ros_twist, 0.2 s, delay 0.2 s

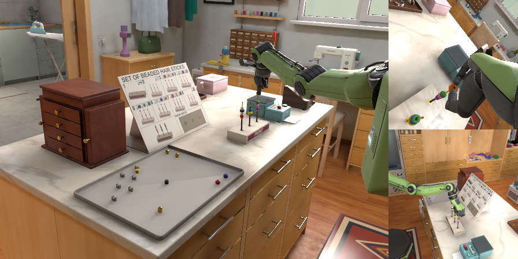R 442 -768 165, -9 -1 -100, 11 -99 0, 5, tips 18 32 106, 18 61 107, 6 44 65, -10 42 58. Base. Camera 279 697 551, 27 -89 -36, -95 -31 4

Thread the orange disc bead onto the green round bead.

twist: {linear: {x: 0.001, y: 0.003, z: -0.013}, angular: {x: 0.00, y: 0.00, z: 0.00}}
gripper: {position: 0.000}
thumb: {thumb_x: 0.000, thumb_y: 0.000, thumb_z: 0.000}
index: {index_x: 0.000, index_y: 0.000, index_z: 0.000}
middle: {middle_x: 0.000, middle_y: 0.000, middle_z: 0.000}
ring: {ring_x: 0.000, ring_y: 0.000, ring_z: 0.000}
cmd_vel: {linear: {x: 0.000, y: 0.000}, angular: {z: 0.00}}
